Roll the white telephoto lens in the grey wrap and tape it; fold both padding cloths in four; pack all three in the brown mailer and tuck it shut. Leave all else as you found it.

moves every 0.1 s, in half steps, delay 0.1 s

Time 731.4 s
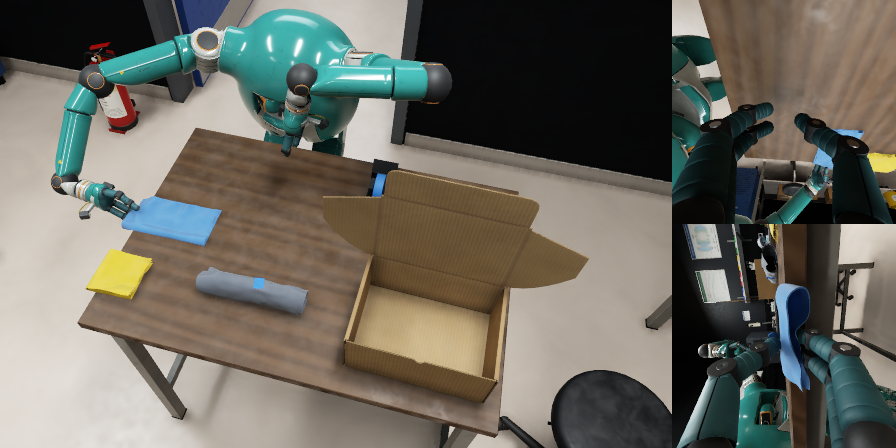C554 R360795480592505462495600502003t500490644i512511645m488510646e331746555 L468753500481598508474503403023t500521646i512480647m488481647e554703501

Rt500512494i500491496m500490496
Rt500521488i500483492m500483492
Rt500520489i500484493m500484492
hold
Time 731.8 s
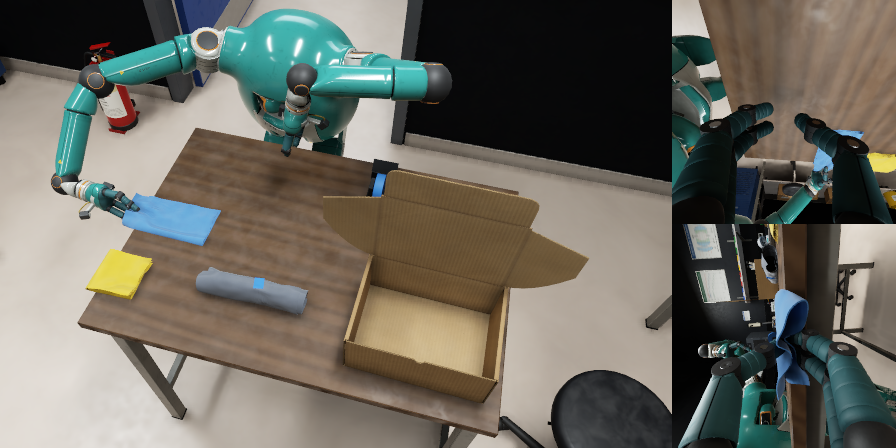C554 R360795480592505462495600502000t500495642i512507644m488507644e331746555 L468753500481598508474503403023t500521646i512480647m488481647e554703501

hold
Ri500485493
Rm500484493
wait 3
R500496500501500503500t500518489
R498492499502500505500
R497488501502500510500
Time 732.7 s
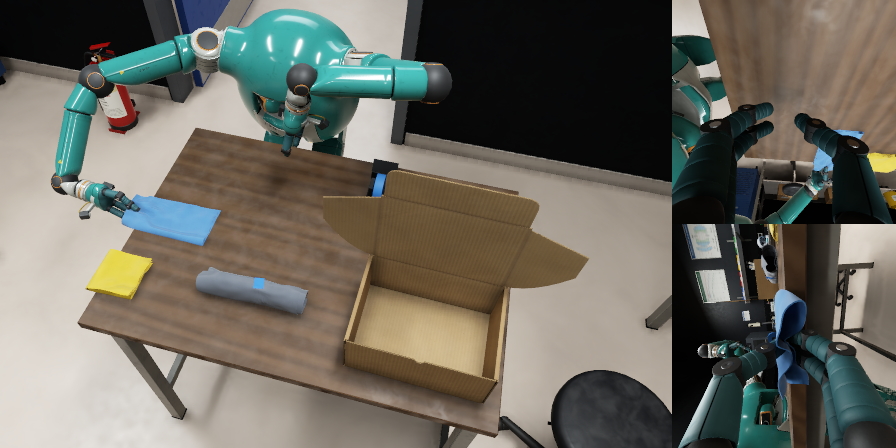C554 R360795480592506462494600502000t500495642i512507644m488507645e331746555 L468753500481598508474503403023t500521646i512480647m488481647e554703501

R497488501503500513500
R496484500505500516500
R497480501505500521500e497454514
R496476503506500523500
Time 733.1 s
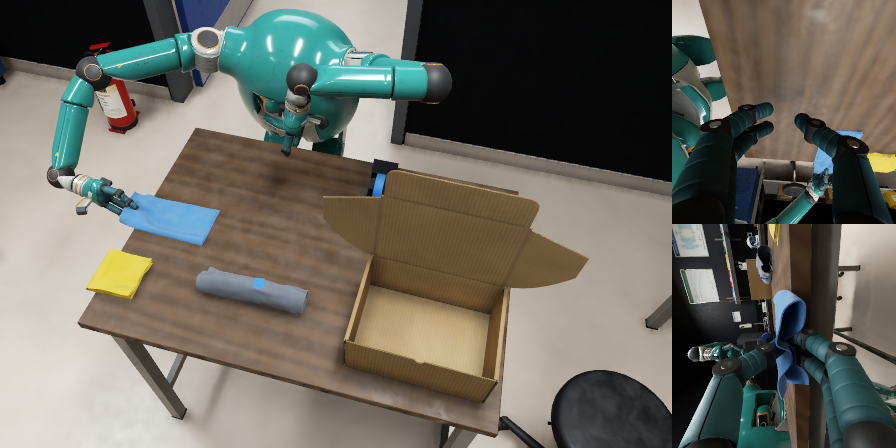C554 R359793480591515462485599505000t500495642i512507644m488506645e330741558 L468753500481598508474503403023t500521646i512480647m488481647e554703501

R497474501507500526500
R497474501508500529500e493464530
R498472499508500529500
R500474500509498527500
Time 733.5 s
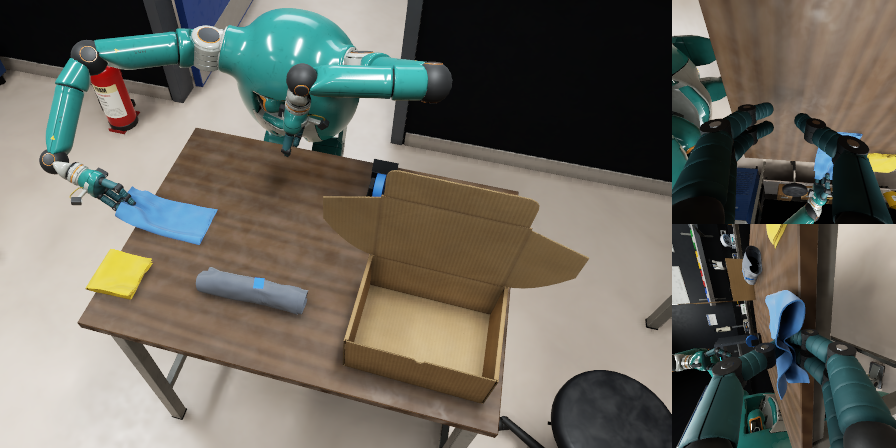C554 R359788480587532463469595508000t500495642i512507644m488506645e329731563 L468753500481598508474503403023t500521646i512480647m488481647e554702501

R502474501509498527500
R503474499508500529500e501472521
R503474499508500529500
R503474499508500529500
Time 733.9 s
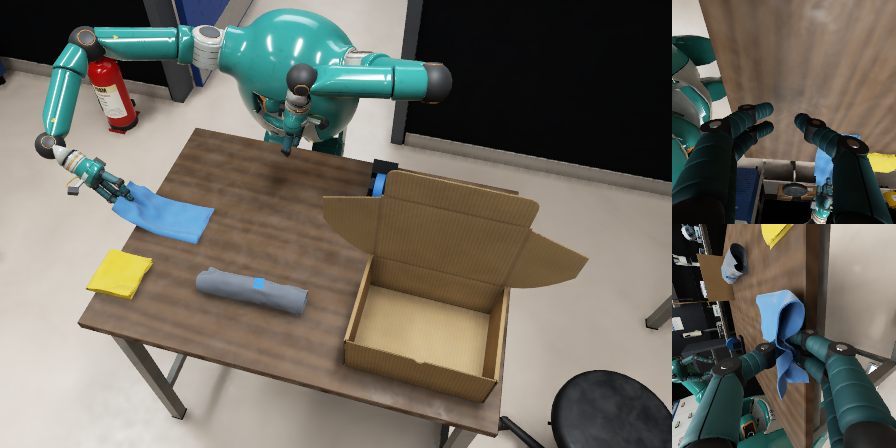C554 R359783480579551466451586514000t500495642i512507644m488506645e329724567 L468753500481598508474503403023t500521646i512480647m488481647e554702501

R504476500506498528500
R504476500509498527500
R504478500509500527500e505482503
R505478498508500529500e504486500
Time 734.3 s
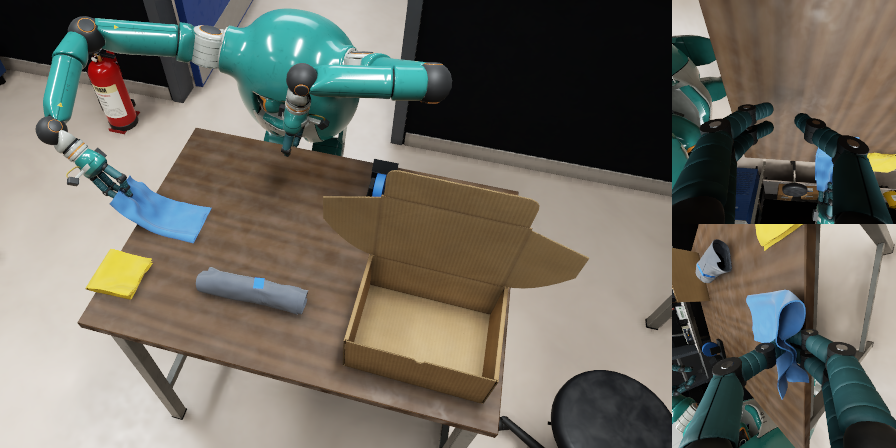C554 R359778480566568469434573517000t500495642i512507644m488506645e330718569 L468753500481598508474503403023t500521646i512480647m488481647e554702501

R506478496506500528500e508480497
R513478496506500528500e512476490
R518480496509500527500e512480486
R521478495509500527500
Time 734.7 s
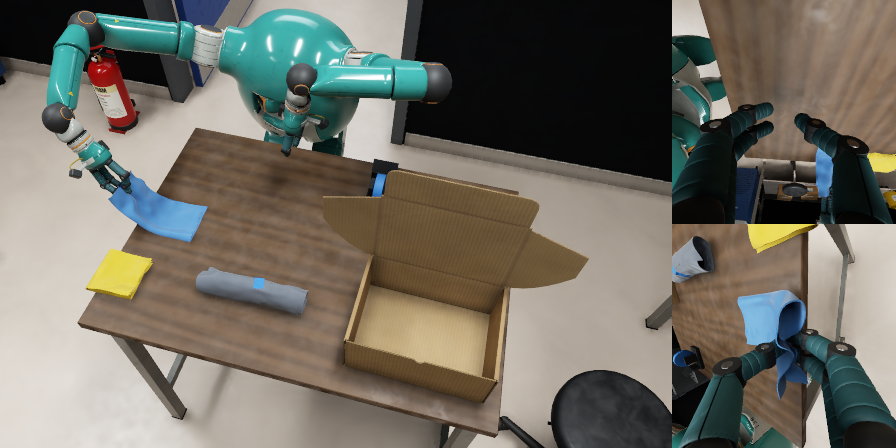C554 R360774480551582472420557521000t500495642i512507644m488506645e332714569 L468753500481598508474503403023t500521646i512480647m488481647e554703501

R522482493508500529500
R525486495508498529500e517482475
R526490493506500528500e516486472
R526496493506500528500e520484470
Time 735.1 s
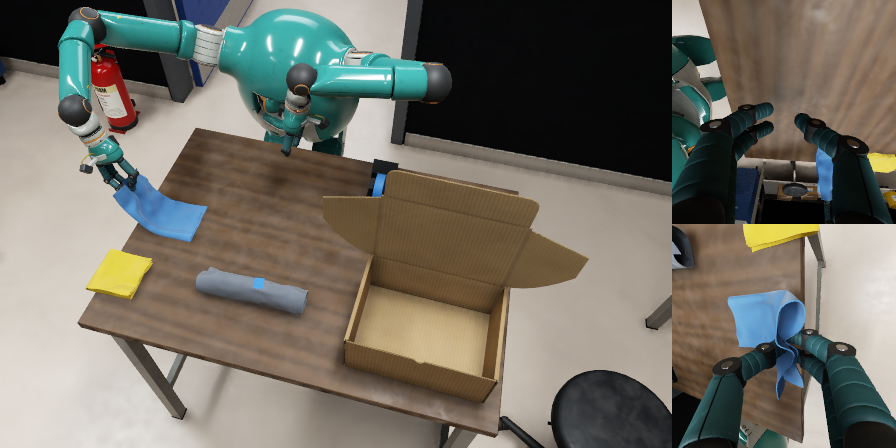C554 R364770478533592478410538524000t500495642i512507644m488506645e335709564 L468753500481598508474503403023t500521646i512480647m488481647e554703501

R529498492508500529500e523486464
R530502493509500527500e529482461
R531502491507500526500e534476459
R531502491505500525500
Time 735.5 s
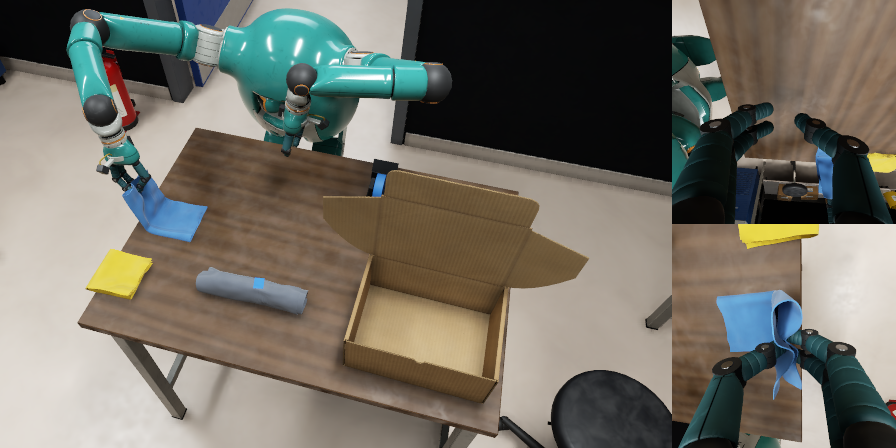C554 R370769477510598483404515526000t500495642i512507644m488506645e340706557 L468753500481598508474503403023t500521646i512480647m488481647e554702501

R529502492507500522500
R523504494507500517500
R519504494503500515500e522496475
R515504497501500512500e512504481
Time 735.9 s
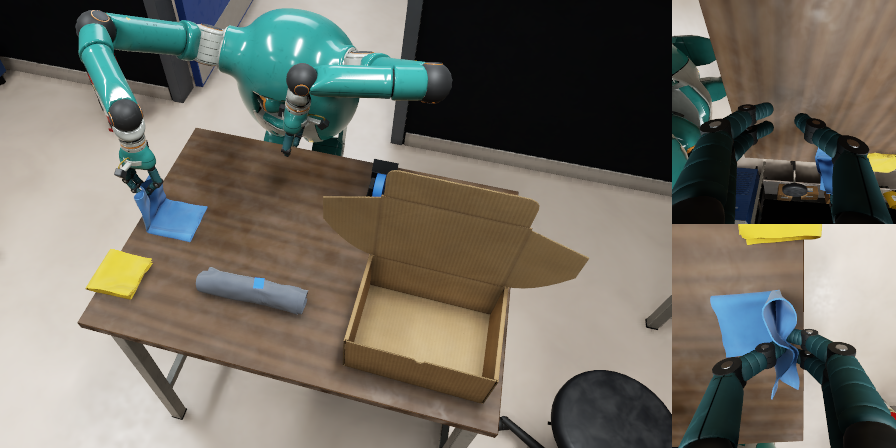C554 R376770475494599488403498526000t500495642i512507644m488506645e348702549 L468753500481598508474503403023t500521646i512480647m488481647e554702501

R512504499503500508500e507506486
hold
R503500499
hold
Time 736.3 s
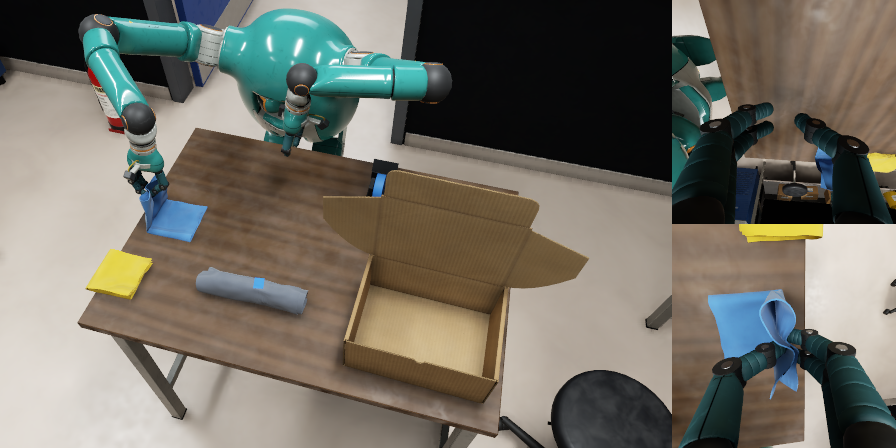C554 R378770475488599489404491526000t500495642i512507644m488506645e350702546 L468753500481598508474503403023t500521646i512480647m488481647e554702501

hold
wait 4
R503500499501500503500
R506502496502500505500
R511504497502500510500
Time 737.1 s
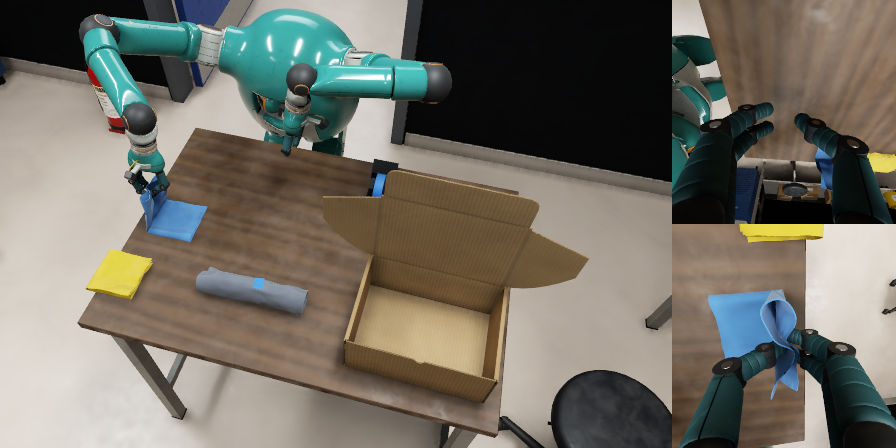C554 R379770475487599489404490526000t500495642i512507644m488506645e350702545 L468753500481598508474503403023t500521646i512480647m488481647e554702501

R515504497503500513500
R519506494505500516500
R522510493506500519500
R526514493506500523500
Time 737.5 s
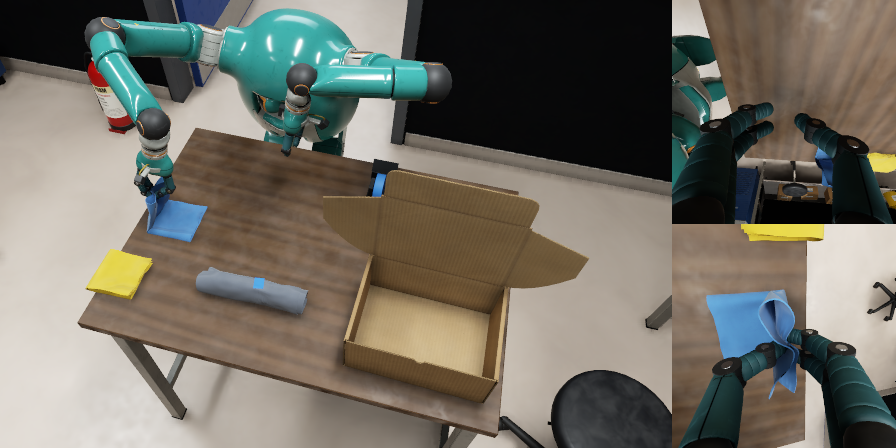C554 R382771474477597492406479525000t500495642i512507644m488506645e356701541 L468753500481598508474503403023t500521646i512480647m488481647e554702501

R530518491505498525500
R530522491507498526500
R530524491507500526500
R530530491507500526500
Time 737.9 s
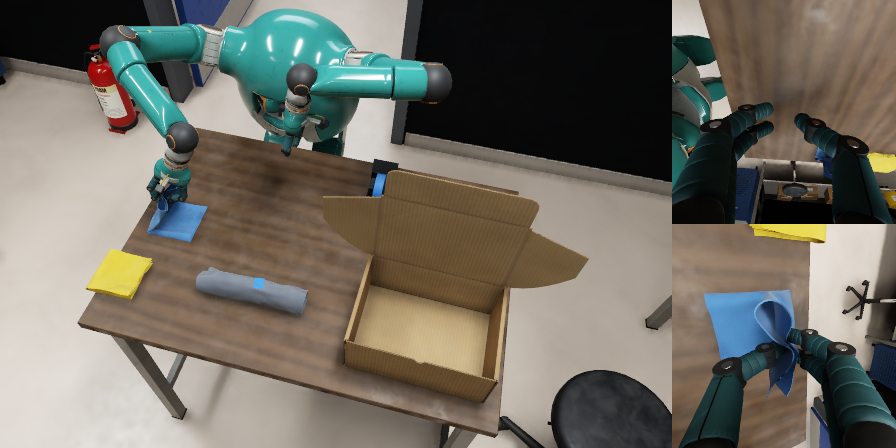C554 R388776472459591497411461523000t500495642i512507644m488506645e367701532 L468753500481598508474503403023t500521646i512480647m488481647e554702501

R529534492507500526500
R526532493506500523500
R522528493503500520500
R518526496502500517500
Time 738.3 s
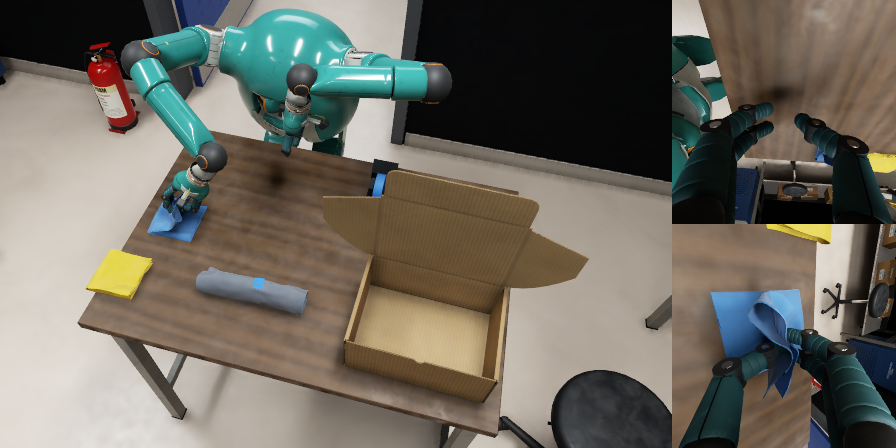C554 R393782470443582501420444521000t500495642i512507644m488506645e381705523 L468753500481598508474503403023t500521646i512480647m488481647e554702501

R515522497504500513500e543514482
R510516498503500511500
R507510499501500507500
R503506499
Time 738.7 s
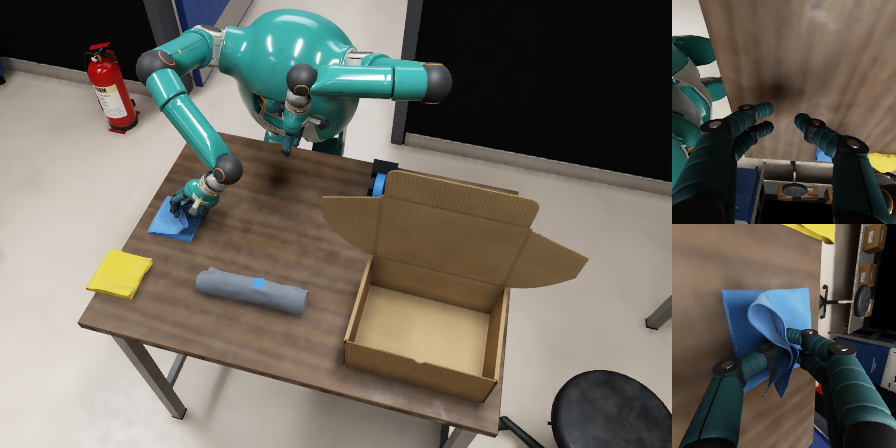C554 R396786470436576503425436520000t500495642i512507644m488506645e390708519 L468753500481598508474503403023t500521646i512480647m488481647e554703501

hold
hold
hold
R504500500502502501500
R508500497
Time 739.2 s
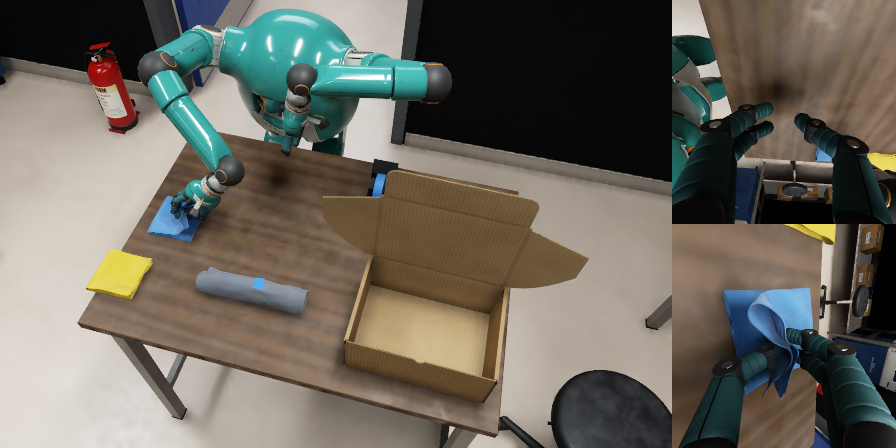C554 R396787470435576503426436520000t500495642i512507644m488506645e391709518 L468753500481598508474503403023t500521646i512480647m488481647e554703501

R511500497500504500500
R509500496500506500500
R508502497500506500500
R510502498
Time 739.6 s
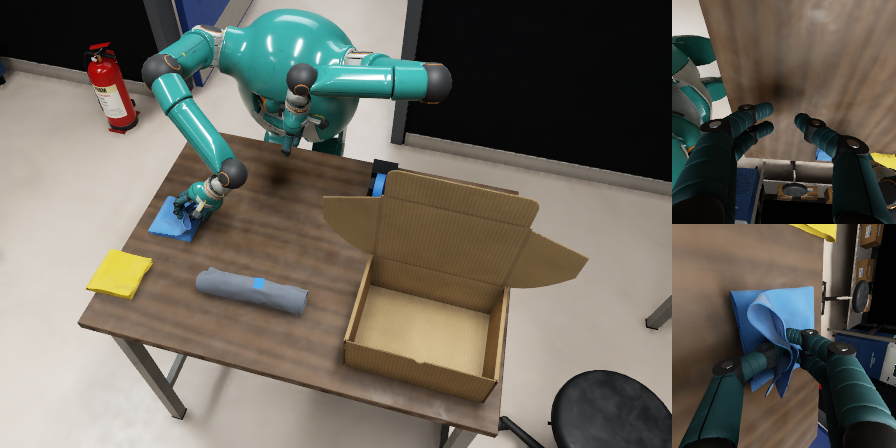C554 R398787469435576506427436522000t500495642i512507644m488506645e393710517 L468753500481598508474503403023t500521646i512480647m488481647e554703501

R507500499500502500500
hold
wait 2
R501500498
R504498497
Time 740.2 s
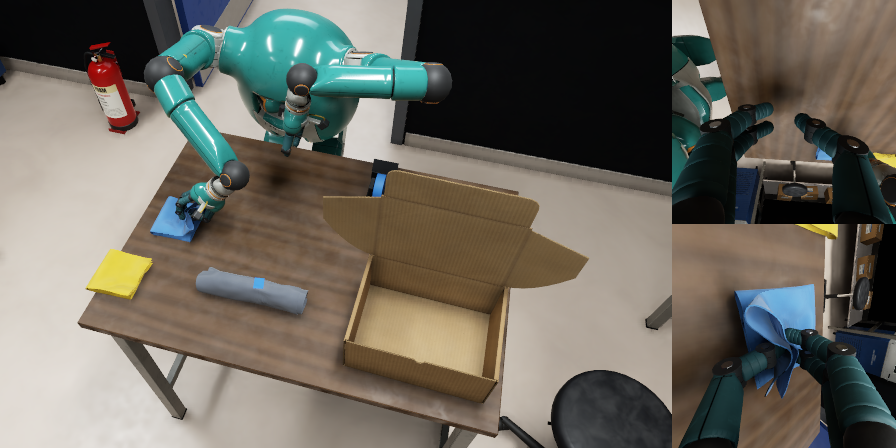C554 R400787469435576506427436523000t500495642i512507644m488506645e394711517 L468753500481598508474503403023t500521646i512480647m488481647e554703501

R505498498
hold
R503500499
hold
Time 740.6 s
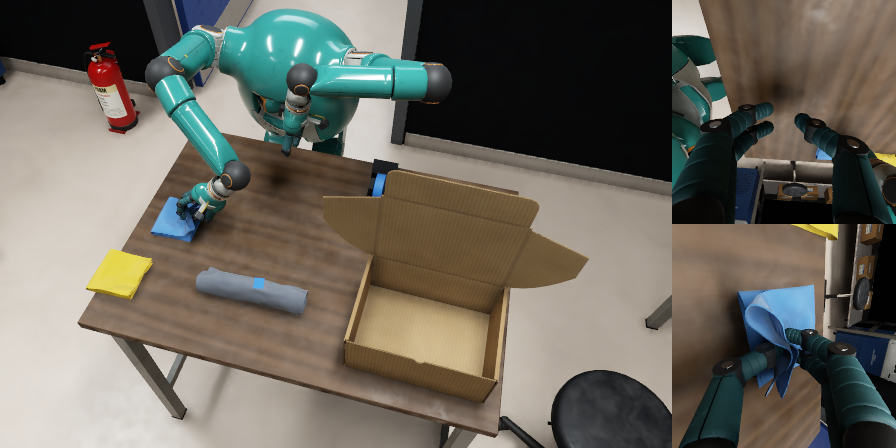C554 R400787469435576506427436523000t500495642i512507644m488506645e395711516 L468753500481598508474503403023t500521646i512480647m488481647e554703501

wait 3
Rt500515491i500487494m500487493
Rt500503498i500497499m500497498
Rt500489502i500509501m500509501
Rt500484503i500513502m500514502
Rt500482504i500514502m500515502
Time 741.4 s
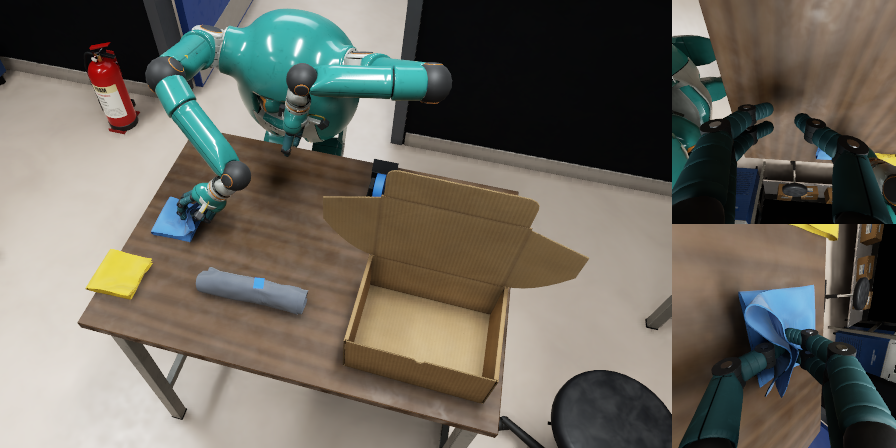C554 R401787469435576506427436523000t500494642i512508645m488507645e395711516 L468753500481598508474503403023t500521646i512480647m488481647e554703501

Rt500490502i500508501m500509501
Rt500497501m500503501
hold
Rt500501500m500499500
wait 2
R507498499
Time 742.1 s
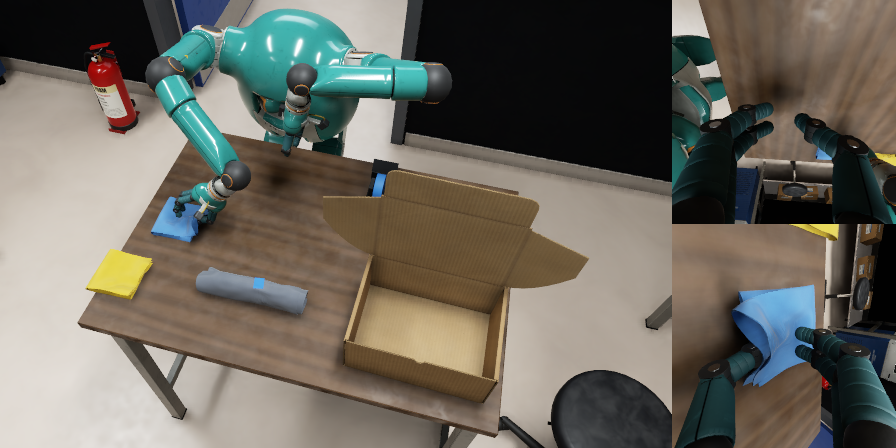C554 R400787469435576506427436523024t500479646i512520646m488520647e395711516 L468753500481598508474503403023t500521646i512480647m488481647e554703501

R513496497
R521494495
R526492493
R529486492499500497500
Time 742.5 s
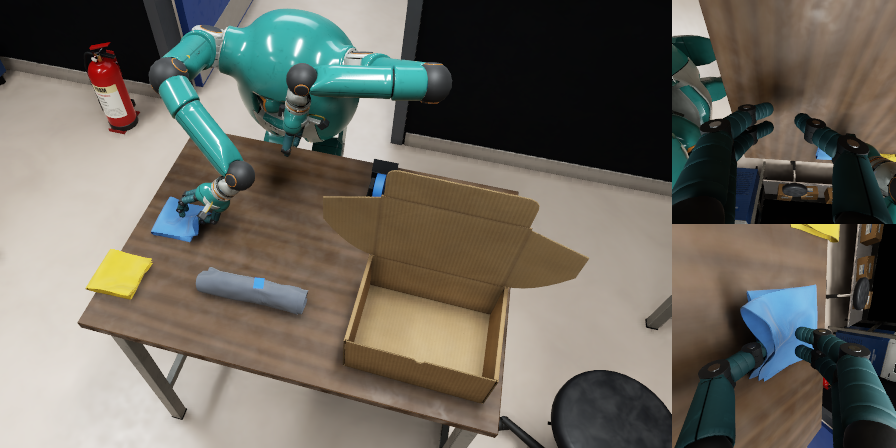C554 R404786468435576506427436524024t500479646i512520646m488520647e397712516 L468753500481598508474503403023t500521646i512480647m488481647e554703501

R527480491498500495500
R523472494497500492500
R521468495497500489500
R515466497497500489500
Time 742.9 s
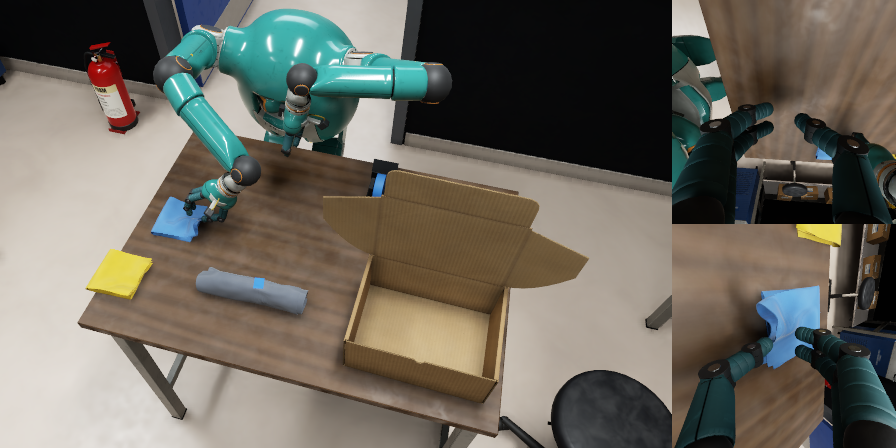C554 R410781466439579505424439524024t500479646i512520646m488520647e400711516 L468753500481598508474503403023t500521646i512480647m488481647e554703501

R511470497496500491500
R506474496496500494500
R503482499498500495500
R502490501
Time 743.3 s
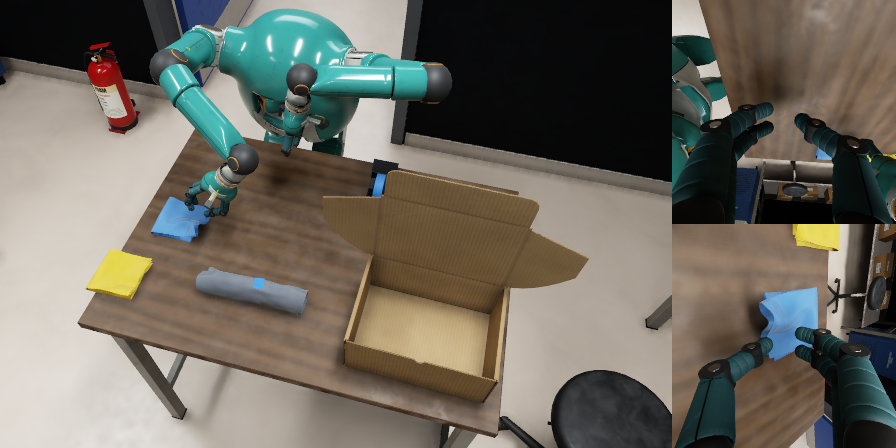C554 R412775466444582503421445526024t500479646i512520646m488520647e398707518 L468753500481598508474503403023t500521646i512480647m488481647e554703501

hold
R500500500
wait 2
R494500499500500496500
R487500500500500491500
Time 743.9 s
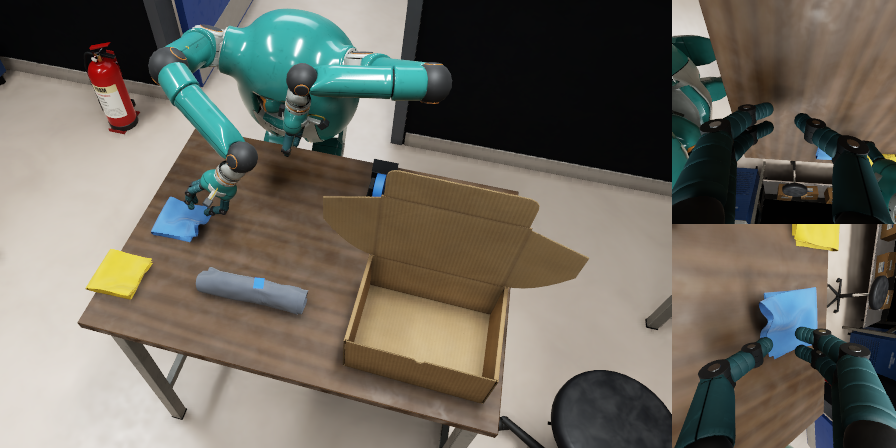C554 R412774466444583503420446526024t500479646i512520646m488520647e398706518 L468753500481598508474503403023t500521646i512480647m488481647e554703501

R478502500500500487500
R473502500498500483500
R469504500498498479500
R466506500498498474500
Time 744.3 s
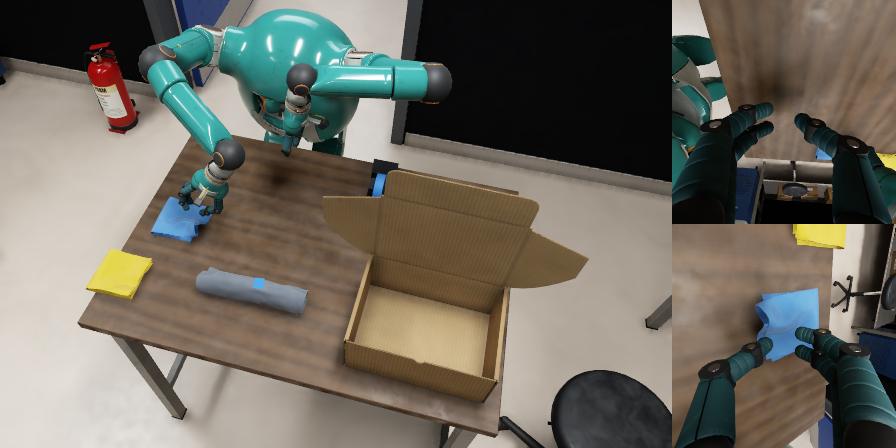C554 R408774465452588502416453526024t500479646i512520646m488520647e390705520 L468753500481598508474503403023t500521646i512480647m488481647e554703501

R469508500499500472500
R470510501497500471500
R475514501497498471500e441504523
R478516500499498472500
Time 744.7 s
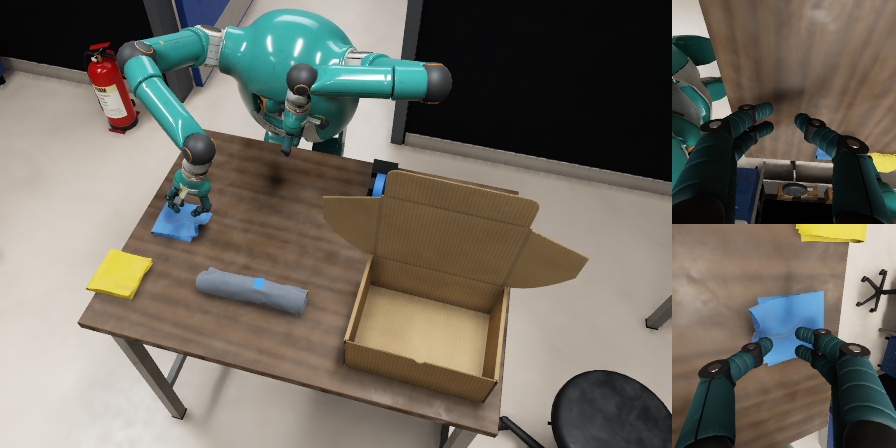C554 R402776465471596500408472526024t500479646i512520646m488520647e376706524 L468753500481598508474503403023t500521646i512480647m488481647e554703501

R482518500499500472500
R486522502498500474500
R490528502498500479500
R494532499497500485500
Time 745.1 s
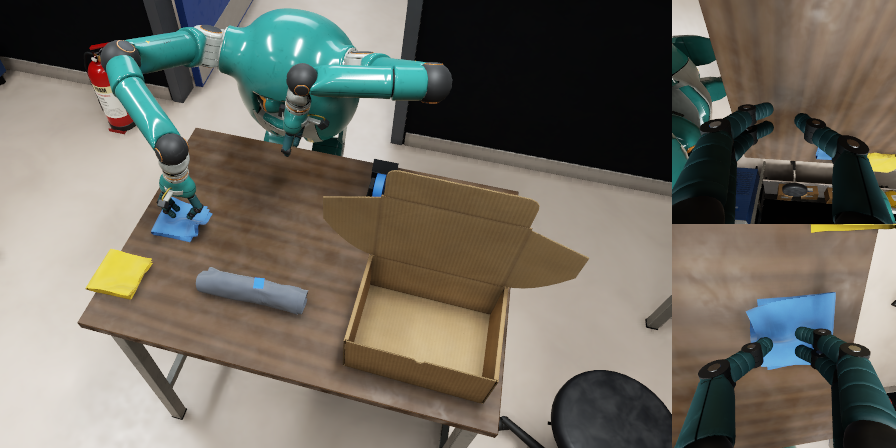C554 R398780465491600499404491525024t500479646i512520646m488520647e365709528 L468753500481598508474503403023t500521646i512480647m488481647e554702501

R498532499498500490500
R499528502498500495500
R499516502
hold
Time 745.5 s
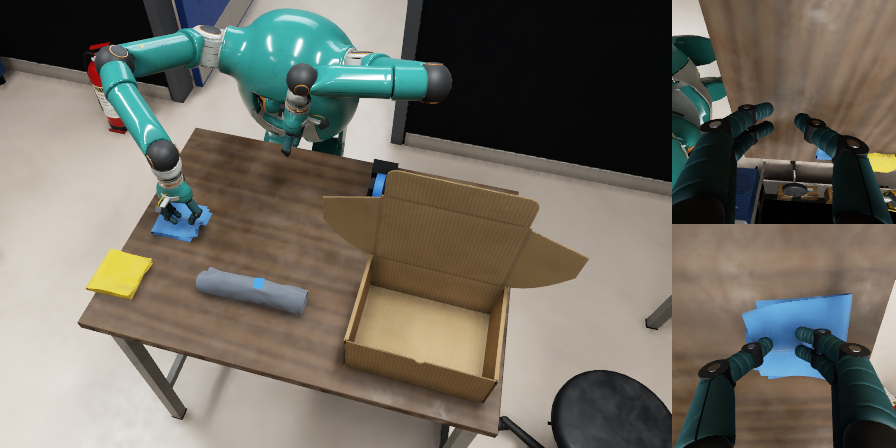C554 R397787465499600497403500525024t500479646i512520646m488520647e360713529 L468753500481598508474503403023t500521646i512480647m488481647e554702501

hold
R501502498
R501504498
R500506500
R499508502
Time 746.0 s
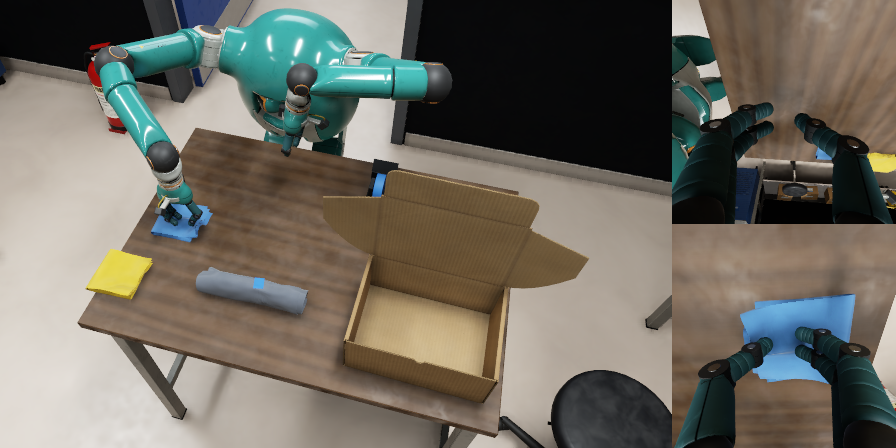C554 R397788465499600497403500525024t500479646i512520646m488520647e360713529 L468753500481598508474503403023t500521646i512480647m488481647e554702501

R500508500
R500506500
R500504500
hold
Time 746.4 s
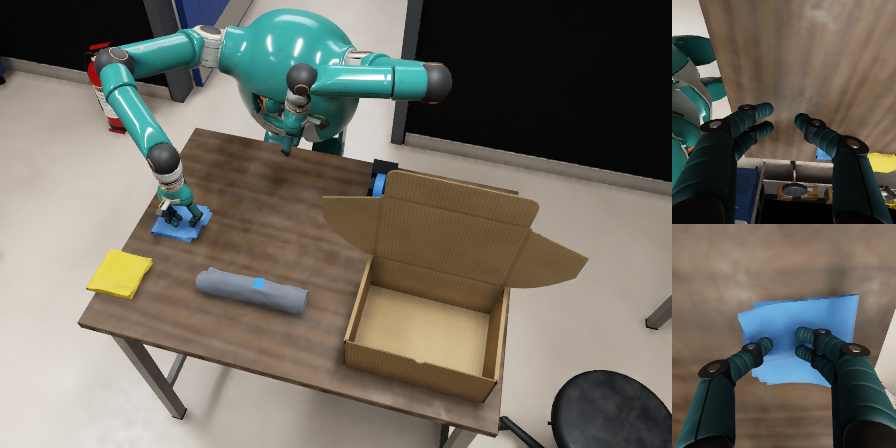C554 R397789465499600497403500525024t500479646i512520646m488520647e360714529 L468753500481598508474503403023t500521646i512480647m488481647e554702501

R500504500
R500504500
hold
R500502500
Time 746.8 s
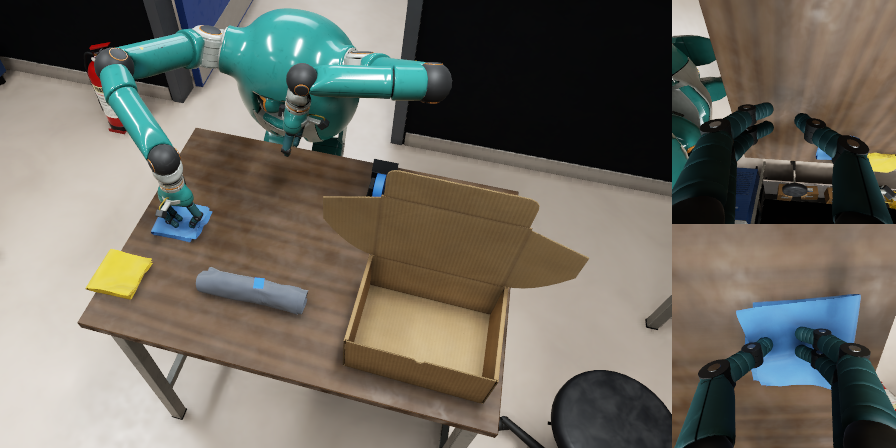C554 R397790465499600497403500526024t500479646i512520646m488520647e360714529 L468753500481598508474503403023t500521646i512480647m488481647e554702501

hold
hold
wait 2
R500504500
R500506500
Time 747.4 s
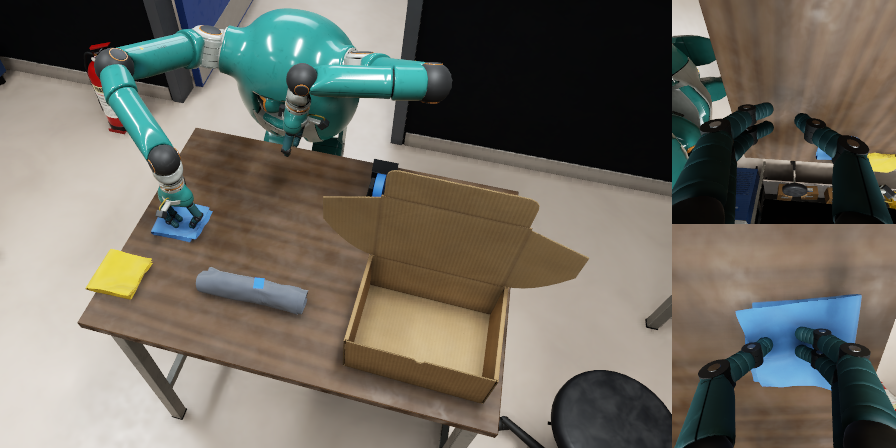C554 R397790465499600497403500525024t500479646i512520646m488520647e360714529 L468753500481598508474503403023t500521646i512480647m488481647e554702501

R500506500
R500504500
R500504500
R497504501
R492504503
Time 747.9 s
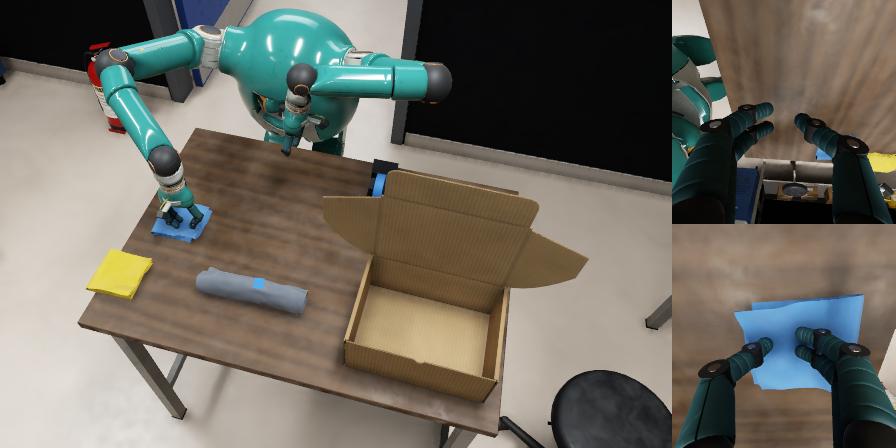C554 R397791465499600497403500525024t500479646i512520646m488520647e360715529 L468753500481598508474503403023t500521646i512480647m488481647e554702501

R485504503
R479504505
R476504508m500501500
R471504508
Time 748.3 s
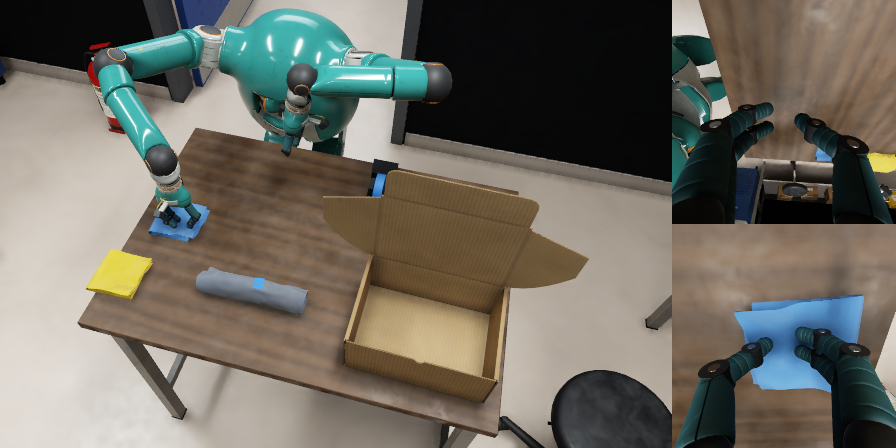C554 R395791466499600496403500525024t500479646i512520646m488519646e358715530 L468753500481598508474503403023t500521646i512480647m488481647e554702501

R469504509
R469504509
R469504509
R469504509
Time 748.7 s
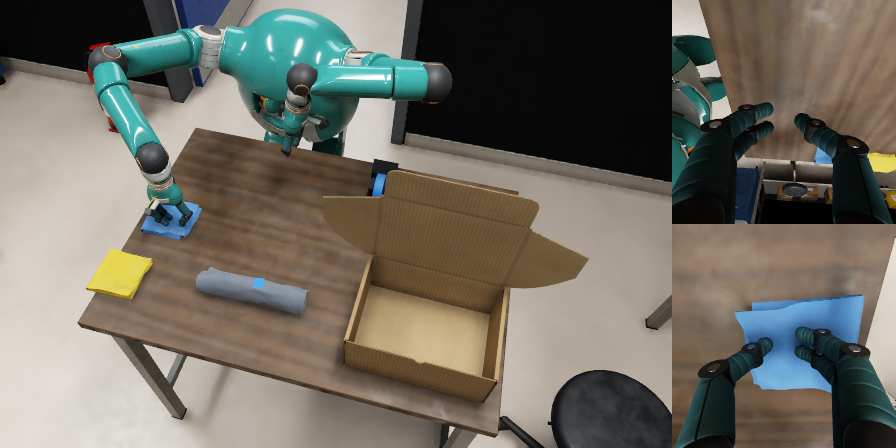C554 R389791468499600496403500525024t500479646i512520646m488519646e354715533 L468753500481598508474503403023t500521646i512480647m488481647e554702501

R469504509m500502500
R473504509t500500499
R477504506m500502501
R482504504
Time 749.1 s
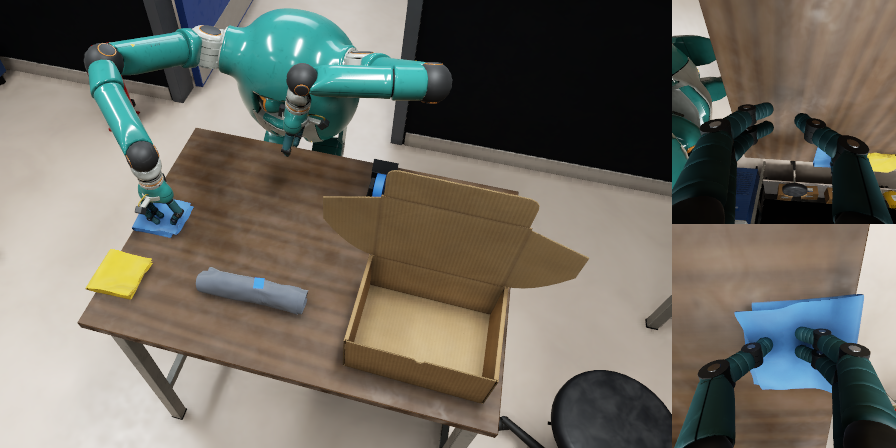C554 R383791469499600496403500526024t500479645i512520646m488520646e351716536 L468753500481598508474503403023t500521646i512480647m488481647e554702501

R489504503
Rt500505499i500497499m500497499
Rt500510497i500493498m500494498
R497504501t500512496i500491497m500492497
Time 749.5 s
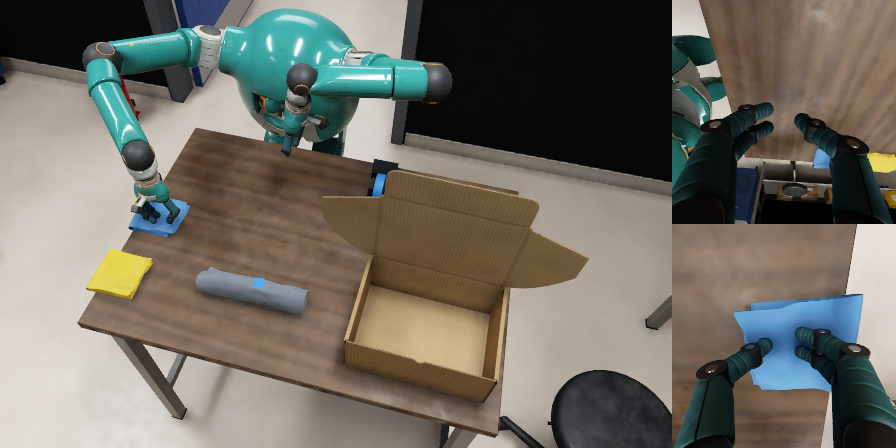C554 R381791470499600496403500525023t500479645i512520646m488519646e350716537 L468753500481598508474503403023t500521646i512480647m488481647e554702501

Rt500508497i500493498m500494498
Rt500502500i500498500m500497500
Rt500498502m500500501
Rt500497503i500502502m500502502
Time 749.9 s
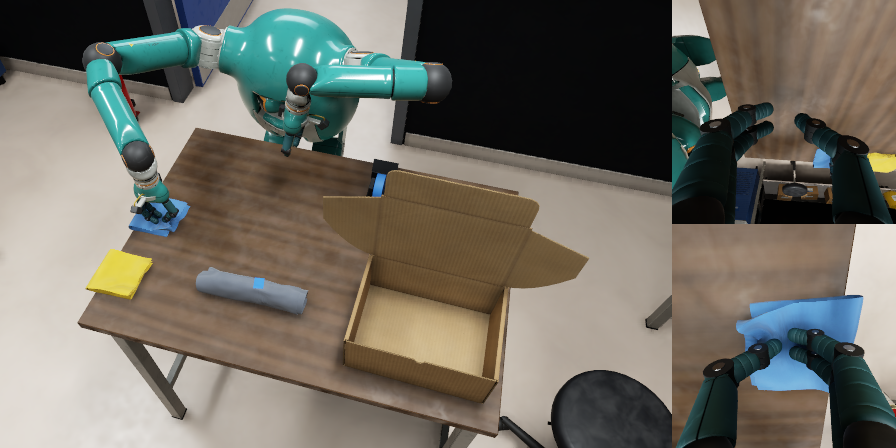C554 R381792470499600497403500525006t500489641i512512644m488513644e350716537 L468753500481598508474503403023t500521646i512480647m488481647e554702501

Rt500497502
hold
Ri500501501
Rt500497501
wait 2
R497502501t500498501
R495502502m500502501
R493504501t500498501
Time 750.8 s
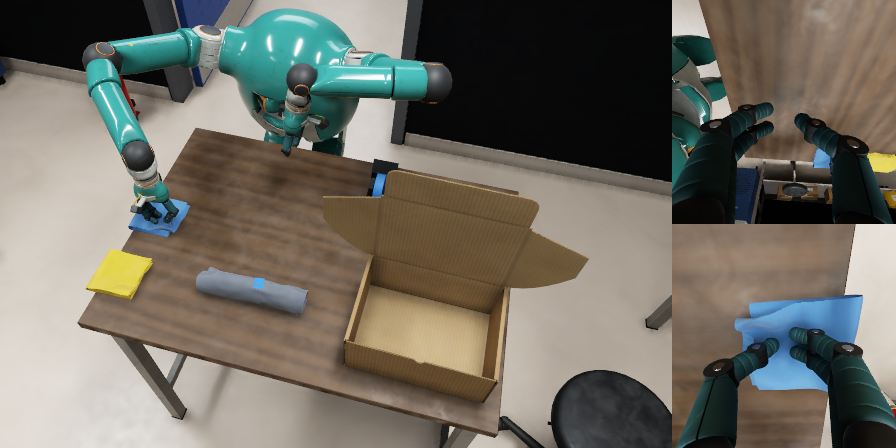C554 R381792470499600497403500525011t500486644i512514646m488514645e350716537 L468753500481598508474503403023t500521646i512480647m488481647e554702501

R493504501i500502501
hold
hold
hold
